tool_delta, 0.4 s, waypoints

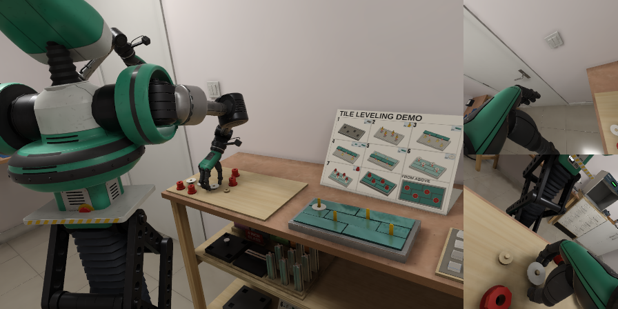R -149 538 1196, -2 100 -2, -72 -3 -70, 48, tips 15 13 125, 23 76 126, 6 76 125, -10 40 66, -21 39 60. L -380 118 1343, 0 100 0, -18 0 -98, 96, tips 15 12 123, 21 -106 124, 4 -106 125, -13 -107 122, -28 -104 102. Base. Camera 1412, -4 33 94, 99 13 0

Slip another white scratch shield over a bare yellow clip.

R501501502499500500493t499500500i500496500m500492500r500500500l500500500 L500500499500500500500 B500500501
